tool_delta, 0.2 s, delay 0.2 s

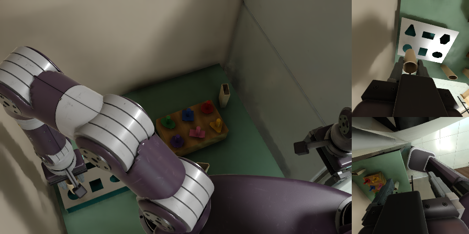R 381 861 342, 0 100 0, 35 0 -94, 94. L -224 1017 349, 0 100 0, 91 -1 42, 36. Base. Camera 1175, 5 88 47, 100 -5 0

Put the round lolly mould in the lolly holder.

R500500500500500500500 L501488509500500499491 B500500500
